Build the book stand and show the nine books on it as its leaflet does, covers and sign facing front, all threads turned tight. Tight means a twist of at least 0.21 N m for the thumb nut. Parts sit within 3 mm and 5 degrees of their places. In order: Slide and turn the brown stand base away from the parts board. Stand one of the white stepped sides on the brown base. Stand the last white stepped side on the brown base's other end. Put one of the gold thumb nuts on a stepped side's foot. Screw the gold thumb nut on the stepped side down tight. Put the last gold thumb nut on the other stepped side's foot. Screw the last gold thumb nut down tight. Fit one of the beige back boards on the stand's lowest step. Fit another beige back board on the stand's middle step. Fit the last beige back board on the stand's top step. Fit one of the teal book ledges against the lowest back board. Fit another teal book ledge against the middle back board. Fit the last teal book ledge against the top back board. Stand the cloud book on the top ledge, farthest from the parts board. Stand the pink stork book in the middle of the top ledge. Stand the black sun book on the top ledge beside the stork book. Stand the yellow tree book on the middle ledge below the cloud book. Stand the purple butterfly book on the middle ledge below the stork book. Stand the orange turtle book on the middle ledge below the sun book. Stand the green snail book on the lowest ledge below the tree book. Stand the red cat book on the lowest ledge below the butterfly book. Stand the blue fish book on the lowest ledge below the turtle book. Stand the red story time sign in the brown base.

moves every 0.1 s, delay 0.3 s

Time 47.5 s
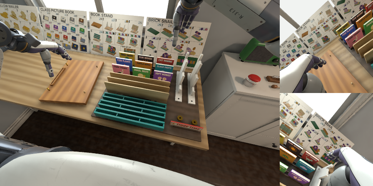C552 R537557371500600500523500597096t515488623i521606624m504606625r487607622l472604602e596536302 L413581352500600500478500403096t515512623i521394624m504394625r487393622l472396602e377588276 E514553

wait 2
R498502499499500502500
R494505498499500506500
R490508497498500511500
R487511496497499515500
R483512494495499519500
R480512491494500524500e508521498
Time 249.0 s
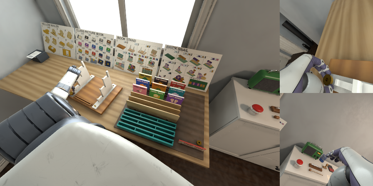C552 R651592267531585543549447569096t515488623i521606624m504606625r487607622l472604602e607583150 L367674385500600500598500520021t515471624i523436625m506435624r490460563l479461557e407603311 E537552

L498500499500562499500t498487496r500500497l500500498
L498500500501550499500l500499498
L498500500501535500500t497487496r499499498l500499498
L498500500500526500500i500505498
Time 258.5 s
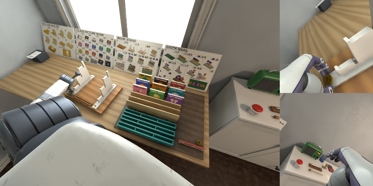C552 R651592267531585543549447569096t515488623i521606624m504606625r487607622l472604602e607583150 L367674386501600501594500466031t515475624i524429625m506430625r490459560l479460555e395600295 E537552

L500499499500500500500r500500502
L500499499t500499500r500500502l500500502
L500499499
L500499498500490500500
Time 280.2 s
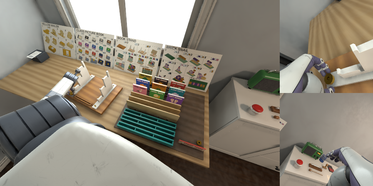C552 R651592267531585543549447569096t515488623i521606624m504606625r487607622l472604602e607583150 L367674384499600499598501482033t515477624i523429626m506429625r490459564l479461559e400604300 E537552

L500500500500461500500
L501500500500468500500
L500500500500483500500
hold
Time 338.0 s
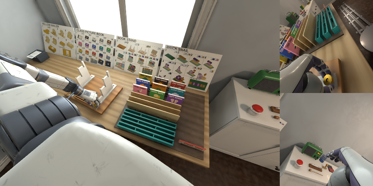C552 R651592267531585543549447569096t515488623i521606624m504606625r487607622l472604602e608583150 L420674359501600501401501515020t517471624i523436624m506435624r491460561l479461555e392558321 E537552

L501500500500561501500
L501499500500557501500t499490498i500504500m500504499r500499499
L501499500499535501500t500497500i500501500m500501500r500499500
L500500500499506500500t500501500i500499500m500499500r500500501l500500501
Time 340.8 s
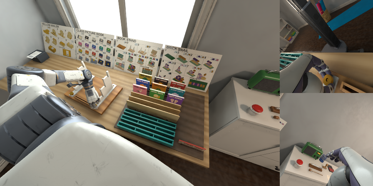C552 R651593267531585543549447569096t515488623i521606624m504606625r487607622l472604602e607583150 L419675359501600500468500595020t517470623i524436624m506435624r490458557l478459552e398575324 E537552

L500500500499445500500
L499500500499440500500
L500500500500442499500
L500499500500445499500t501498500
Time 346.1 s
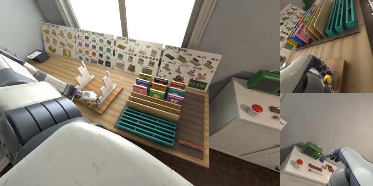C552 R651593267531585543549447569096t515488623i521606624m504606625r487607622l472604602e607583150 L420675359501600501402501478018t517472624i524439625m506438625r490460561l479461555e392554322 E537552

L500500501500520500500t500473489i498513495m499513494r500499498l500499498
L500500501500520500500t500470487i498515494m498514493
L500500501500521501500r499499499l500499499
L500500501500520501500t500470488
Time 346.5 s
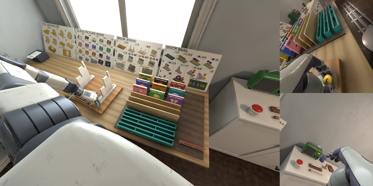C552 R651593267531585543549447569096t515488623i521606624m504606625r487607622l472604602e607583150 L420675359501600501400501507018t517471624i523439625m507438624r490460558l479460553e391559321 E537552

L500500501500520500500r500499499
L500500501500520500500
L500500501500521500500
L500500501500521500500
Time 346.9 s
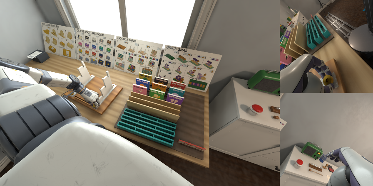C552 R651593267531585543549447569096t515488623i521606624m504606625r487607622l472604602e607583150 L420675359500600501406500534018t517471624i523439625m505438624r490459557l478459551e392565320 E537552

L501500501500520500500t498471488r499499500
L501500501500520500500
L501500501500521500500
L501500501500521500500
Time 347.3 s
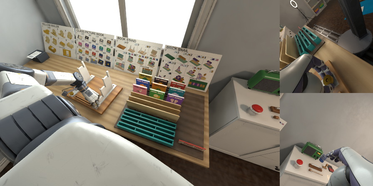C552 R651593267531585543549447569096t515488623i521606624m504606625r487607622l472604602e607583150 L420675359501600500419500559018t517471624i523439625m505438624r490458556l478459551e393570320 E537552

L501500501500520500500
L501500501500520500500
L501500501500519500500
L501500501500513500500
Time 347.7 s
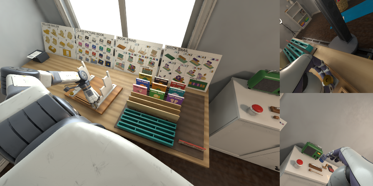C552 R651593267531585543549447569096t515488623i521606624m504606625r487607622l472604602e607583150 L420675359501600500438500579018t517471624i523439625m505438624r490457556l478459551e396574322 E537552

Lt497471488m501515493
hold
L501500501501501500500
hold
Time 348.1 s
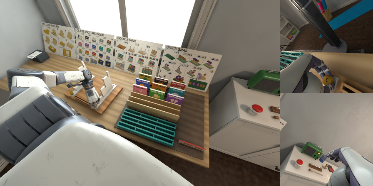C552 R651593267531585543549447569096t515488623i521606624m504606625r487607622l472604602e607583150 L419675359500600500458500591018t517471624i523439625m505438624r490457556l478459551e398577323 E537552

hold
hold
L501500501500498500500t497485495i499508497m500508497
L501500501500495500500t500501500i500501500m500501500
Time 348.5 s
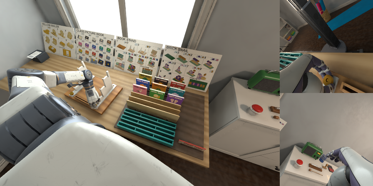C552 R651593267531585543549447569096t515488623i521606624m504606625r487607622l472604602e607583150 L419675359500600500459500591018t517471624i523439625m506438624r490457556l478459551e398576323 E537552

L501500501500493500500t500502500i500498500m500498500
L501500501500493500500t500504500i500496500m500496500
L500500501500495500500t499505500i500493500m500494500r500501502l500501501
L500500500t498504500i500493500m500494500r500501504l501503503
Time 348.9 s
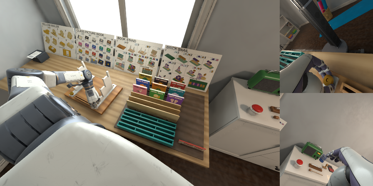C552 R651593267531585543549447569096t515488623i521606624m504606625r487607622l472604602e607583150 L420675359500600500455500589021t517473624i524437625m506437625r490457556l478459551e398576323 E537552

Ll501502505
Li500499500r500501506l500501503
Ll500500502
Lr500501504l500500502
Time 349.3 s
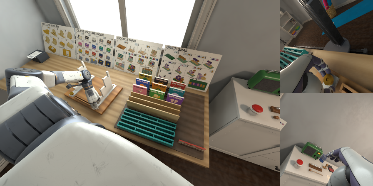C552 R651593267531585543549447569096t515488623i521606624m504606625r487607622l472604602e607583150 L420675359500600500450500587033t516477624i524430625m506430625r490459559l479461553e397576322 E537552

Lr500500502
Lr500500502l501500502
L499499499l501500502
L499499499500489499500
L500500499500470499500
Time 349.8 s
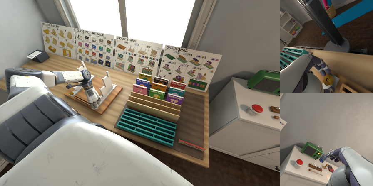C552 R651593267531585543549447569096t515488623i521606624m504606625r487607622l472604602e607583150 L420675359500600500450500587034t515478624i524430625m506429625r490460565l478461557e397576322 E537552

L499500500500455500500
L500500500500449500500
L500499501500450499500
L501500500500452499500
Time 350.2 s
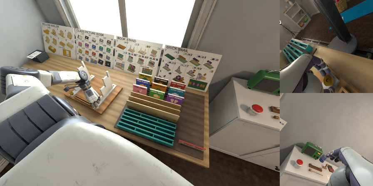C552 R651593267531585543549447569096t515488623i521606624m504606625r487607622l472604602e607583150 L420675358501600500430500572034t515478624i524430625m506429625r490460566l479461559e395573321 E537552

L500500501500454499500
L500500500500457500500
L500500500500460500500
L499501499500469500500
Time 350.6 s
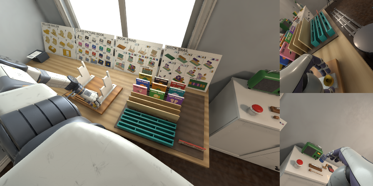C552 R651593267531585543549447569096t515488623i521606624m504606625r487607622l472604602e607583150 L420675359501600500401501512034t515478624i524430625m506429625r490460566l479461559e391562320 E537552

L498501500500483500500
hold
hold
hold
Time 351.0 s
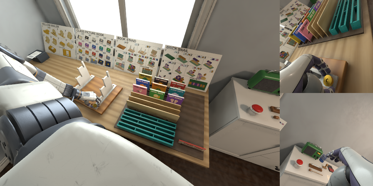C552 R651593267531585543549447569096t515488623i521606624m504606625r487607622l472604602e607583150 L419675358501600500406501465034t515478624i524430625m506429625r490460566l479461559e393552323 E537552

L500500500500501501500t500496500i500504500m500504500
hold
Li500504500m500504500
Lt500497500i500504500m500504500
Li500504500m500504500
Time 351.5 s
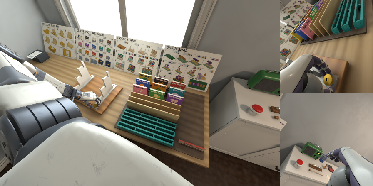C552 R651593267531585543549447569096t515488623i521606624m504606625r487607622l472604602e607583150 L419675359500600500407500463032t515477624i524431625m506430625r490460566l479461559e393551323 E537552

L500500500500502500500i500505500m500504500
L500500500500508500500t500497499i499502499m500502499
L500500500500515500500t501484496i498507498m499507497r500500498l500499499
L500500500500519500500t502472490i498513495m499512494r500500497l501500497
L500500500500520500500t502469488i498516494m499513494r500500497l501500497
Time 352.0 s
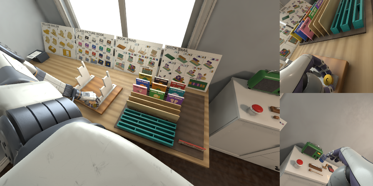C552 R651593267531585543549447569096t515488623i521606624m504606625r487607622l472604602e607583150 L419675359500600500407500464023t515473624i524436626m506436625r490460566l479461559e393551324 E537552

L500500499500520500500t502469488i498518494m500514494r500500497l501499497
L501500499500520500500t501470488m500513495r500500497l501499498
L500500498499520500500m500512495r500500497l500500498
L500500498499520500500t498470487m500511495r500500497l500500498
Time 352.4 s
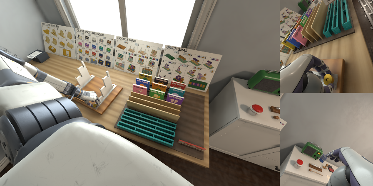C552 R651592267531585543549447569096t515488623i521606624m504606625r487607622l472604602e607583150 L420675359500600501401500486019t517470623i524436625m505438624r490460564l479461556e392555322 E537552

L500500498500520500500
L500500498500520500500t497471488r500499497l500499498
L500500498500521501500
L500500498500520501500
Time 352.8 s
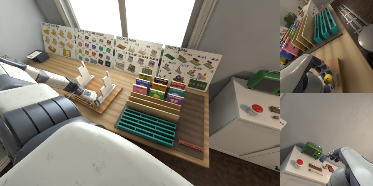C552 R651593267531585543549447569096t515488623i521606624m504606625r487607622l472604602e607583150 L419675359500600500401500513017t519470624i525437625m505439624r490460560l479460554e391560320 E537552

L500500498500516500500t494472488i496518493r500499499l500499499
L499500497499511500500
L499500497499508500500
L499500497500508500500t492472488i498519493m501509496r500499499
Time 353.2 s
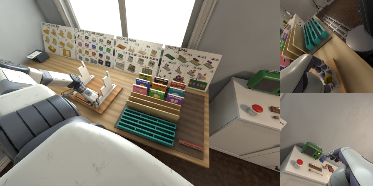C552 R651593267531585543549447569096t515488623i521606624m504606625r487607622l472604602e607583150 L419675359499600501408499539016t521469623i525436626m505440624r490459557l478459552e392566319 E537552

L499500497500508500500
L499500497500507500500t491472488
hold
L499500497499503500500t490472488
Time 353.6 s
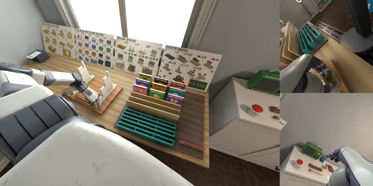C552 R651593267531585543549447569096t515488623i521606624m504606625r487607622l472604602e607583149 L419675359500600500413500550016t521469623i524436626m505440624r490458557l478458551e392569319 E537552

hold
hold
L499500497500501500500
Lt490472488
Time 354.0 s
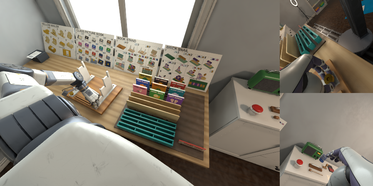C552 R651593267531585543549447569096t515488623i521606624m504606625r487607622l472604602e607583150 L419675359500600500416500555016t520469623i525436626m505440624r490457556l478458551e393570319 E537552

hold
L500500499500500500500
hold
hold
